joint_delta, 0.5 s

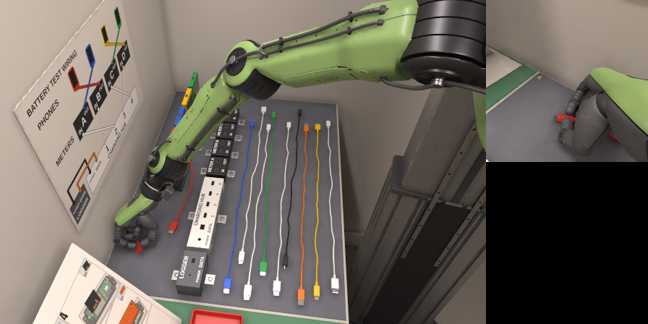R joints -39 55 51 14 119, 180 -655 6, 36 24 -90, 42 -90 -7, 0, tips 18 36 107, 19 57 108, 6 44 75, -10 41 66. Torso joints 849. Base. Camera 581 -275 824, -66 -21 -73, -30 95 0

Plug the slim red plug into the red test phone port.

R498495502504489501t500501500i499500500m499500500r500500500 B500500500
